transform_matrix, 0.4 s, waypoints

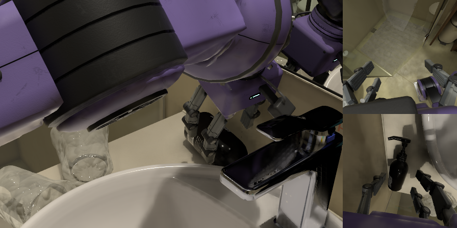R 659 -581 895, 36 10 -93, -57 81 -14, 78. L 219 206 669, 66 0 -75, -2 -100 -2, 128. Camera -20 -578 1365, 83 10 -55, 12 -99 0
right matrix: -0.733 -0.574 0.364 0.659 -0.582 0.807 0.099 -0.581 -0.351 -0.139 -0.926 0.895; gripper: 0.078
left matrix: 0.748 -0.021 0.663 0.219 -0.028 -1.000 0.000 0.206 0.663 -0.019 -0.748 0.669; gripper: 0.128

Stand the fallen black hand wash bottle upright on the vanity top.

right matrix: -0.735 -0.573 0.364 0.682 -0.581 0.808 0.098 -0.574 -0.350 -0.139 -0.926 0.836
left matrix: 0.748 -0.021 0.663 0.219 -0.029 -1.000 0.000 0.206 0.663 -0.019 -0.749 0.669
